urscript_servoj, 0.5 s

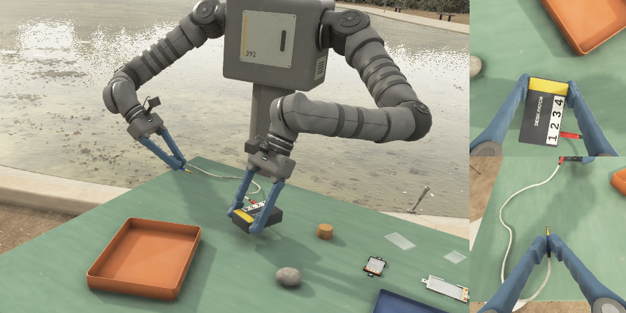R joints 33 44 -45 105 -107 75 -76, 472 -77 65, -1 79 -61, 100 1 0, 6. L joints 50 43 -56 100 -154 89 -3, 620 205 57, 40 -18 -90, -40 -92 0, 59. Camera 1339 522 533, -83 -41 -39, -46 88 6
servoj([0.5779, 0.7646, -0.7845, 1.8270, -1.8633, 1.3132, -1.3331]) # right
rq_move(242) # right
servoj([0.8751, 0.7441, -0.9779, 1.7462, -2.6817, 1.5488, -0.0450]) # left
rq_move(134) # left

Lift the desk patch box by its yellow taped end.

servoj([0.7166, 0.6599, -0.7445, 1.7479, -1.8888, 1.4357, -0.9008]) # right
rq_move(244) # right
servoj([0.8981, 0.7200, -0.8637, 1.8046, -2.6185, 1.4871, 0.0049]) # left
rq_move(154) # left
